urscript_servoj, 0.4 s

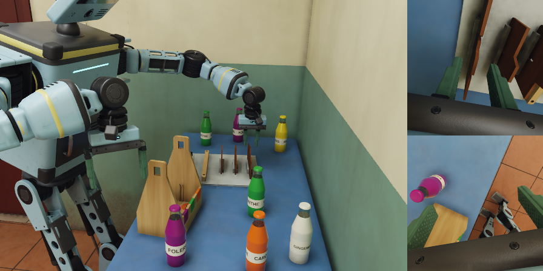R joints 91 58 -69 120 -98 103 -79, 417 -288 294, 9 -8 -99, -67 -74 0, 110. L joints 98 50 -105 66 91 -73 -54, 544 454 136, -2 7 -100, -94 -33 0, 35. Torso joints 492. Base. Camera 902 -921 697, -36 86 -35, 92 39 1
servoj([1.5866, 1.0111, -1.2122, 2.0928, -1.7153, 1.7986, -1.3747]) # right
rq_move(0) # right
servoj([1.7142, 0.8713, -1.8399, 1.1486, 1.5895, -1.2739, -0.9384]) # left
rq_move(174) # left
set_torso([0.492])
set_base([0.000, 0.000, 0.0000])

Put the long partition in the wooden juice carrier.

servoj([1.5860, 1.0104, -1.2128, 2.0917, -1.7158, 1.7982, -1.3751]) # right
servoj([1.6922, 0.8483, -1.8765, 1.1113, 1.6099, -1.2238, -0.9502]) # left
set_base([0.000, 0.000, -0.0001])
